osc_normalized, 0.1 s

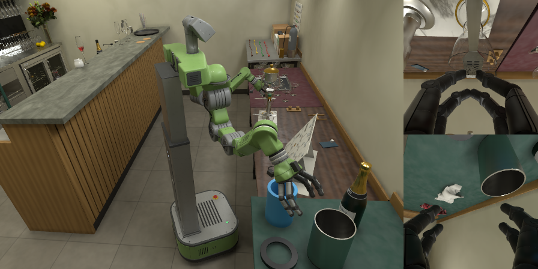R 158 -814 372, 26 -66 -71, 93 38 0, 99, tips 19 -58 147, 18 58 147, -18 58 147, -18 -58 147. L 688 330 184, 65 -38 -66, 50 87 0, 11, tips 18 13 147, 18 -13 147, -18 -6 145, -18 6 146. Base. Camera -289 -1297 1022, 21 82 -53, 95 -29 -7

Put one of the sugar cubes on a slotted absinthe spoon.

[0.000, 0.000, 0.000, 0.000, 0.000, 0.000, -0.58, 0.000, 0.000, 0.000, 0.000, 0.000, 0.000, 0.000, 0.000, 0.000, 0.000, 0.000, 0.000, 0.000, -0.005, 0.008, 0.000, 0.000, 0.000, 1.00, 0.000, 0.000, 0.000, 0.000, 0.000, 0.000, 0.000, 0.000, 0.000, 0.000, 0.000, 0.000, 0.000, 0.000, 0.000]
